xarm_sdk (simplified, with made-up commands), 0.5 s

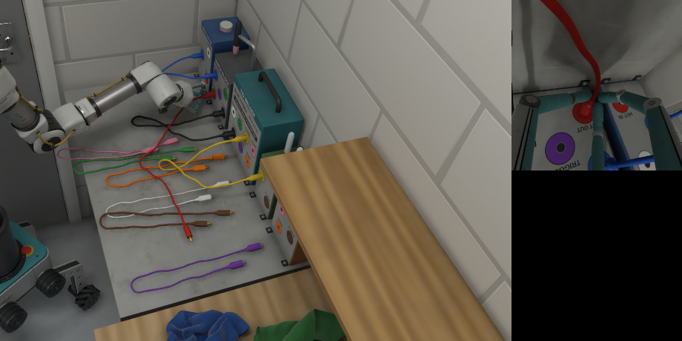R 740 -277 60, 78 12 -62, 42 64 65, 9, tips 0 -16 200, 8 4 200, -6 6 199. Base. Camera -438 -1157 1372, 59 30 -75, 58 -81 13
arm.set_servo_cartesian([739.9, -277.3, 59.6, 133.8, 26.6, 121.8])
arm.set_gripper_position(45)
arm.move_thumb(0.0, -15.8, 199.9)
arm.move_index(7.5, 4.4, 199.7)
arm.move_middle(-6.4, 5.6, 199.2)
base.move(0.0, 0.0, 0.0)

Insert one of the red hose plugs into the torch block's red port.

arm.set_servo_cartesian([742.8, -274.6, 61.2, 133.8, 26.6, 121.8])
arm.set_gripper_position(51)
arm.move_thumb(0.0, 1.2, 192.7)
arm.move_index(-15.4, -8.8, 189.2)
arm.move_middle(14.4, -8.1, 189.5)
base.move(0.0, -0.2, 0.0)
